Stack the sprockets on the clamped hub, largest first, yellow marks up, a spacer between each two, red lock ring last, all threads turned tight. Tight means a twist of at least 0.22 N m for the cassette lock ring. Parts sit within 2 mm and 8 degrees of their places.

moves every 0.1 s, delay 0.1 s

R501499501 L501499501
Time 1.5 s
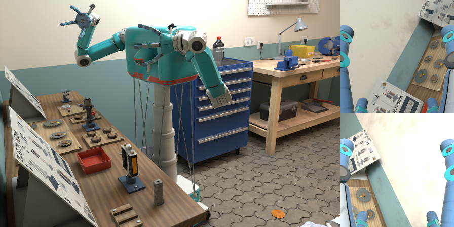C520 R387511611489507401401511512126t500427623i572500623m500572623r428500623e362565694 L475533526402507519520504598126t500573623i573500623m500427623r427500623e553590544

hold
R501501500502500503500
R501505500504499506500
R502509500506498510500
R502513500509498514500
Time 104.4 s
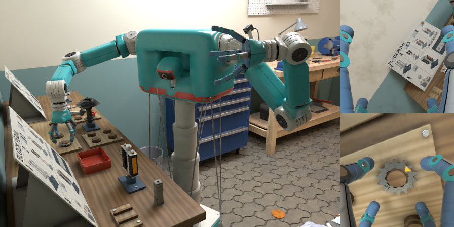C520 R386625523500600500443500418078t500455624i546500623m500545623r455500623e383558594 L534533443400507498498503600126t500573623i573500623m500427623r427500623e607589478

hold
R500506501t500504500i496500500m500496501r504500500
R499513501t500505500i495500500m500495501r505500500
R500514501m500495500
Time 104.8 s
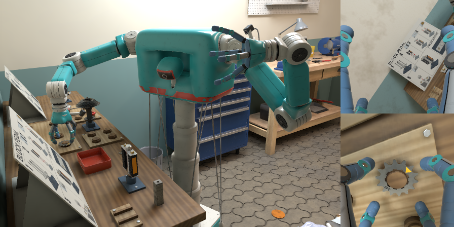C520 R386628523500600500443500418072t500457624i543500623m500543624r457500623e383559594 L534533443400507498498503600126t500573623i573500623m500427623r427500623e607590478

R500510501t500505500i495500500m500495500r505500500
R500505501t500505500i495500500m500495500r505500500
Rt500506500i495500500m500495500r505500500
Rt500506500i495500500m500494500r506500500
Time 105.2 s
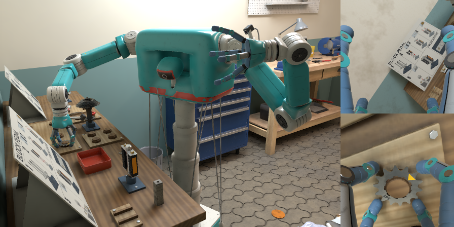C520 R386631523500600500443500418061t500463624i538500623m500537624r463500624e384561594 L534533443400507498498503600126t500573623i573500623m500427623r427500623e607590478

Rt500506500i494500500m500494500r506500500
Rt500501500i494500500m500499500r506500500
Rt500503499i497500499m500496499r503500499
Rt500504499i496500499m500495499r504500499
hold
Rr503500499
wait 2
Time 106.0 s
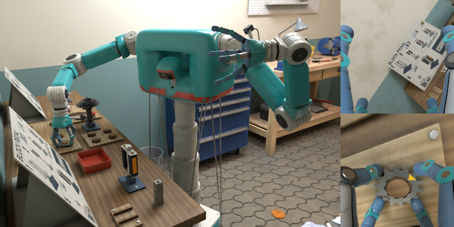C520 R386631523500600500443500418056t500467624i536500624m500536624r466500623e384561594 L534533443400507498498503600126t500573623i573500623m500427623r427500623e607589478

R501485502e497491502
R502471506500498500500e493481507
R504462518500489500500e491478518
R507461531500480500500e491477530
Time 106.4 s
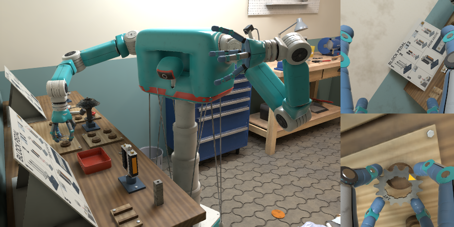C520 R386622527500600500449500414056t500467624i536500624m500536624r466500623e381555598 L534533443400507498498503600126t500573623i573500623m500427623r427500623e607590478

R508460538500475500500e492473537
R509461540500474500500e494469540
R510462541500473499500
R510462541501473499500
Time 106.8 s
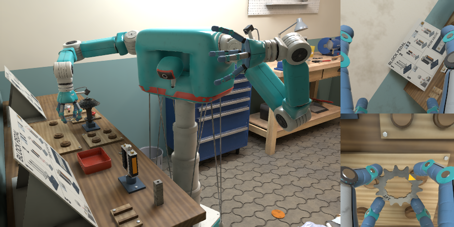C520 R390605543500600499485499401056t500467624i536500624m500536624r466500623e379542615 L534533443400507498498503600126t500573623i573500623m500427623r427500623e607590478

R509463542501473500500
R509467544500473500500
R510476548500474500500
R511487551501474500500
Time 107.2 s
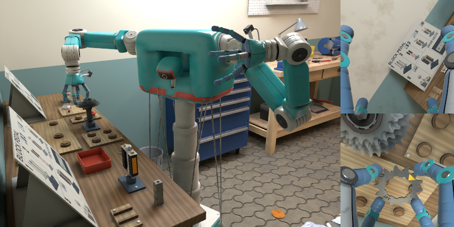C520 R394593563499600499524499403056t500467624i536500624m500536624r466500623e383528633 L534533443400507498498503600126t500573623i573500623m500427623r427500623e607589478

R510499549501476500500
R509508542500480499500
R505513526500488499500
R502514510
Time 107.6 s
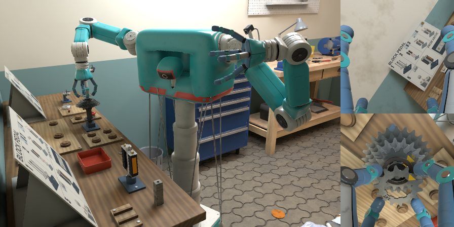C520 R398595580500600499551499414056t500467624i536500624m500536624r466500623e391518648 L534533444400507498498504600126t500573623i573500623m500427623r427500623e607589478

R500509502
R500503500
hold
hold
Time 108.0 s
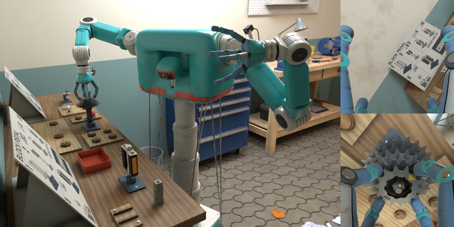C520 R398598580500600499551499414056t500467624i536500624m500536624r466500623e391519648 L534533444400507498498503600126t500573623i573500623m500427623r427500623e607590478

R500500500
R500500499
R500500499
R500500500
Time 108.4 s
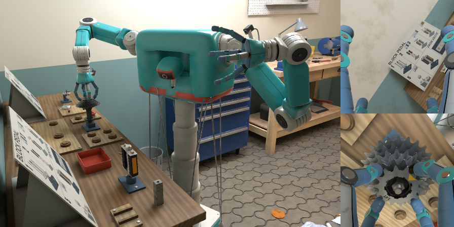C520 R398598580500600499551499414056t500467624i536500624m500536624r466500623e391519647 L534533444400507498498503600126t500573623i573500623m500427623r427500623e607589478

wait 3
Rt500501500i498501500m500498500r501500500
Rt500499500i499500500m500499500r501500500
Rt500498500i502500500m500502500r498500500
Rt500497500i503500500m500503500r497500500
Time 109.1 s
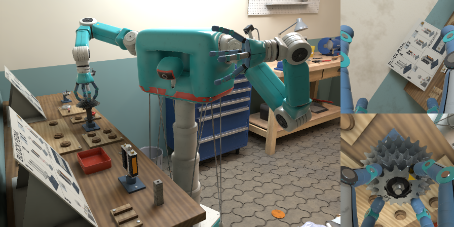C520 R398598580500600499551499414058t500465624i537500624m500536624r466500623e391519647 L534533444400507498498504600126t500573623i573500623m500427623r427500623e607589478

Rt500496500i504500500m500504500r496500500
Rt500494500i506500500m500506500r494500500
Ri503500500m500504500
Rt500497499m500502499
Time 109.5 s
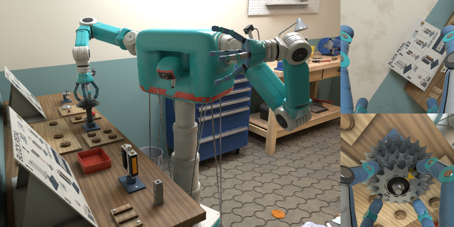C520 R398598580500600499551499414069t500459624i541500624m500541624r460500623e391519647 L534533444400507498498504600126t500573623i573500623m500427623r427500623e607589478

Ri500500499
hold
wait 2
R500488502t500501500i498500500m500498500r502500500
R499478506500498500500t500505499i493500499m500493499r508500498
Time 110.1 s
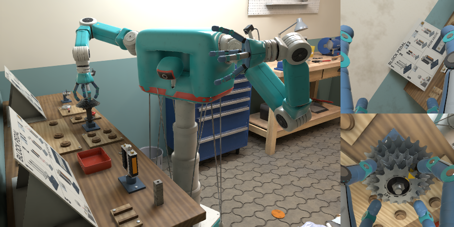C520 R397597580500600499551499414070t500458623i541500623m500541623r459500623e391518648 L534533443400507498498503600126t500573623i573500623m500427623r427500623e607590478

R498480516500490500500t500503500i497500500m500497500r503500500
R496488526500481500500t500503500i496500500m500496500r504500500
R493494531500476500500t500507499i490500498m500490498r510500498
R493498532501475500500t500502500i497500500m500497500r503500500
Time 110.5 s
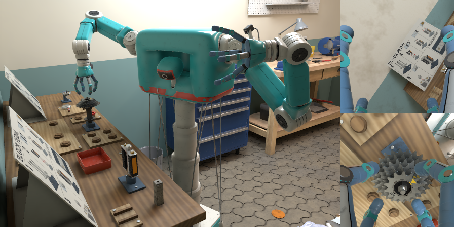C520 R396591589500600499569499428058t500464622i535500622m500535622r466500623e401507655 L534533444400507498498504600126t500573623i573500623m500427623r427500623e607589478

R494504531501475500500i502500501m500502501r497500501
R496510530500475500500
R496516527500475500500
R496521523501475500500
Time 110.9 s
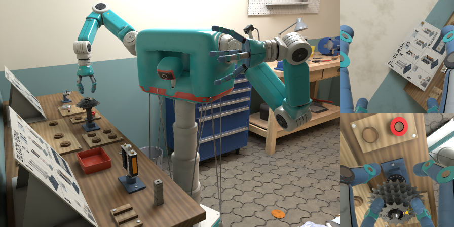C520 R394596601501600499591499458059t500464623i536500623m500536623r464500623e409500659 L534533444400507498498504600126t500573623i573500623m500427623r427500623e607589478

R496524519501475501500
R497526518500475501500
R497527517500475500500
R497527516501476500500
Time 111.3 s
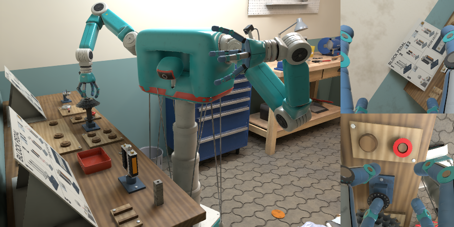C520 R392607609500600499600500493059t500464623i536500623m500537623r463500624e407502658 L534533444400507498498503600126t500573623i573500623m500427623r427500623e607589478

R497528514501478500500
R498528512500481500500
R499527508500489500500
R500524505
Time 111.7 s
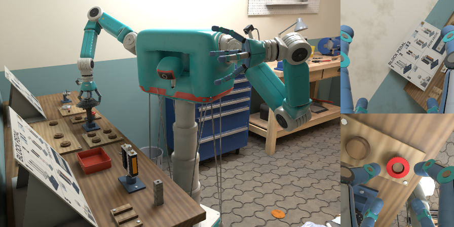C520 R391619614500600500598500520059t500464623i536500623m500537623r463500624e401508656 L534533444400507498498504600126t500573623i573500623m500427623r427500623e607589478

R500514502
R500504501500500501500
hold
hold
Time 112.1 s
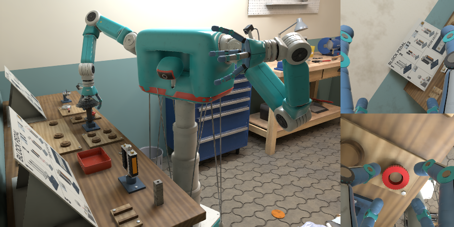C520 R391623614500600500598500520059t500464623i536500623m500537623r463500624e400511656 L534533444400507498498503600126t500573623i573500623m500427623r427500623e607589478

R500506499t500503501i496500500m500495500r505500500
R500513498t500504501i495500500r506500500
R500514499t500504501i495500500m500495500
R500510500t500506500i495500500m500495500r506500500
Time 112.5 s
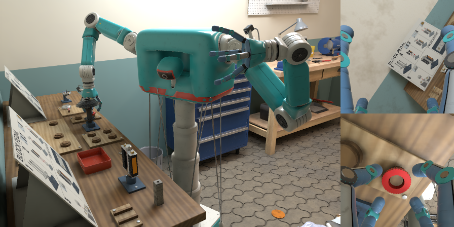C520 R391628614500600500598500520052t500468624i532500623m500532623r468500624e397515655 L534533444400507498498504600126t500573623i573500623m500427623r427500623e607589478

R500505500500500500500t500506500i495500500m500495500r506500500
Rt500506500i495500500m500495500r506500500
Rt500506500i495500500m500495500r506500500
Rt500506500i495500500m500495500r506500500
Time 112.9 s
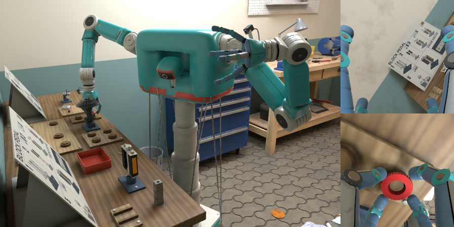C520 R391629614500600500598500520039t500475624i527500623m500527623r474500624e396517655 L534533444400507498498504600126t500573623i573500623m500427623r427500623e607589478

Rt500501500i495500500m500495500r502500500
Rt500503499i497500499m500497499r504500499
Rt500504498i496500498m500496498r506500497
Rt500505498
Rr505500498
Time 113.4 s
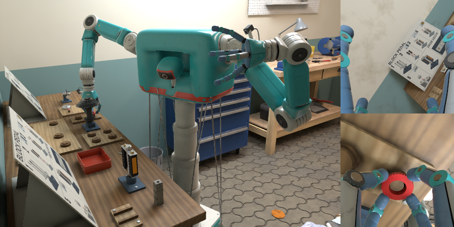C520 R391629614500600500598500520036t500476624i525500623m500526623r476500623e396517655 L534533444400507498498503600126t500573623i573500623m500427623r427500623e607589478

hold
hold
R500486500
R501473498500498500500
R502465494500491500500
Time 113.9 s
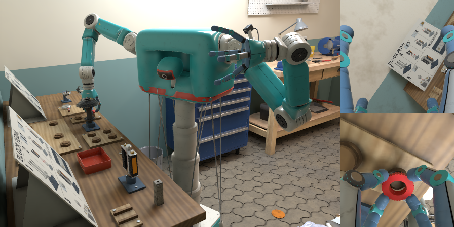C520 R391624613500600500598500521036t500476624i525500623m500526623r476500623e399512656 L534533444400507498498504600126t500573623i573500623m500427623r427500623e607589478

R503464489500482500500
R502463485500476500500
R503463484500475500500e513487506
R503463484500475500500
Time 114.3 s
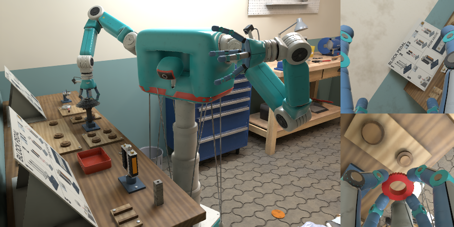C520 R392609608499600500586500550036t500476624i525500623m500526623r476500623e405504657 L534533443400507498498503600126t500573623i573500623m500427623r427500623e607589478

R504464483500475500500
R504467481500474500500
R503470477500474500500
R504477470500474500500
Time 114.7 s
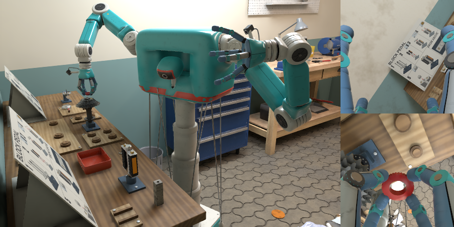C520 R393595600499600500561501579036t500476624i525500623m500526623r476500623e407502659 L534533444400507498498504600126t500573623i573500623m500427623r427500623e607589478

R506485465500474500500
R509494463500475500500
R510501464500477500500
R508509471500482500500
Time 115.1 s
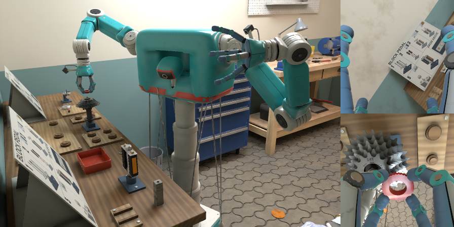C520 R397592585499600500528500596036t500476624i525500623m500526623r476500623e396512652 L534533444400507498498503600126t500573623i573500623m500427623r427500623e607589478

R505514481500489500500
R502510491500495500500
R501503498
hold
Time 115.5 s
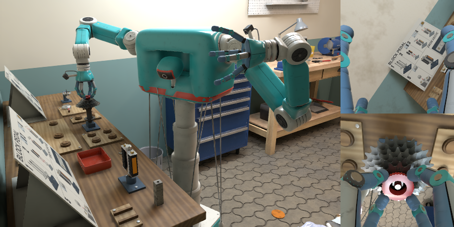C520 R398596579499600500518500598036t500476624i525500623m500526623r476500623e391518647 L534533444400507498498503600126t500573623i573500623m500427623r427500623e607589478

hold
R500500501
R500501501
R500502501
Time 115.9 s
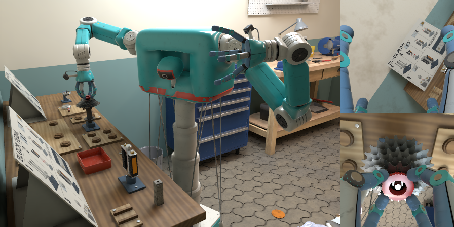C520 R398596580499600500518500598036t500476624i525500623m500526623r476500623e391518647 L534533444400507498498504600126t500573623i573500623m500427623r427500623e607589478

hold
R500500500
hold
hold
R500498500500522499500
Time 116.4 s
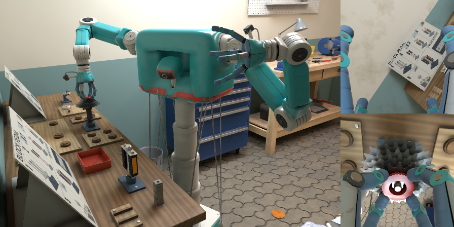C520 R398597579499600500518500598036t500476624i525500623m500526623r476500623e391519647 L534533444400507498498504600126t500573623i573500623m500427623r427500623e607589478

R500498500500545499500
R500498501500554500500
R499498501500554500500
R499498501499554500500
